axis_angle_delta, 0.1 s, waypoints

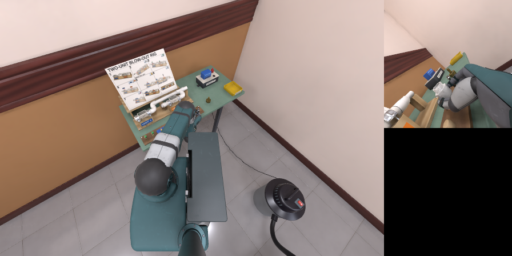R -69 -596 44, 37 -93 -1, -93 -37 0, 14, tips 15 26 124, 15 67 125, 7 43 67. Base. Head -90 58. Camera -60 104 912, 0 -53 -85, -100 0 0

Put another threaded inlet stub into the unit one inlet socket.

position: 0.0 0.0 2.0; rotation: 0.14 -0.15 -0.98 0.1; gripper: 0.1; thumb: 0.1 1.7 -0.5; index: 0.2 -1.7 -0.5; middle: 0.0 0.0 -0.3
base: 0.0 0.0 -0.1
head: 0.8 -0.3
